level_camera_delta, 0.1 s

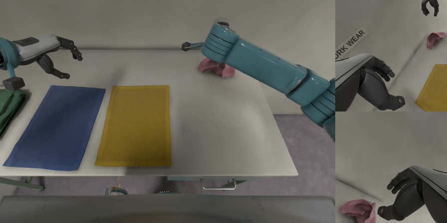R 173 336 514, 17 87 47, 30 -50 81, 44, tips 15 17 124, 21 76 126, 4 76 125. L -286 318 367, 15 94 31, -40 34 -85, 49, tips 14 -15 124, 21 -79 125, 4 -80 126. Base. Head 0 57. Camera 1425, 0 84 54, 100 0 0

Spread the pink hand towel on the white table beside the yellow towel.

R504501500500500500501t500500500i500500500m500500500 L504499500500500501501t500500500i500500500m500500500 B505463498
